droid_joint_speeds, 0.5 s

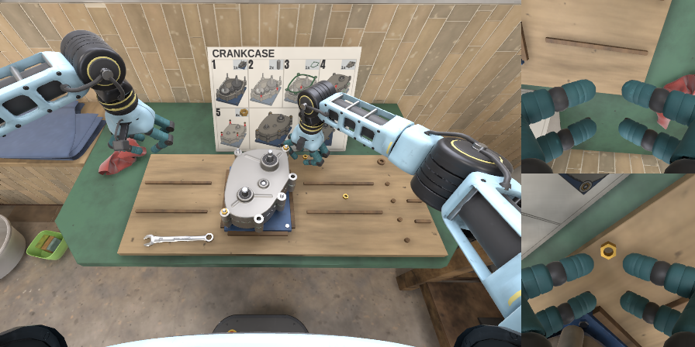R joints 69 17 -81 55 -108 80 -17, 579 -127 30, 0 0 -100, -57 -82 0, 20, tips 19 -18 109, 19 18 109, -19 18 109, -19 -18 109. L joints 84 58 -83 104 -96 90 143, 491 255 182, 8 1 -100, -12 99 0, 18, tips 19 17 109, 19 -17 109, -19 -17 109, -19 17 109. Torso joints 784. Base. Head 0 55. Camera 127 1 603, 57 0 -82, 0 -100 0

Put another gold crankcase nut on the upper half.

[-0.03, -0.04, -0.02, -0.07, -0.02, -0.04, -0.04, 0.92, 0.000, 0.009, 0.000, 0.000, -0.010, 0.000, 0.000, -0.010, 0.000, 0.000, 0.009, 0.000, 0.00, 0.00, 0.00, 0.00, 0.00, 0.00, 0.00, 0.84, 0.000, 0.000, 0.000, 0.000, 0.000, 0.000, 0.000, 0.000, 0.000, 0.000, 0.000, 0.000, 0.000, 0.000, 0.000, 0.000, 0.00, 0.00]
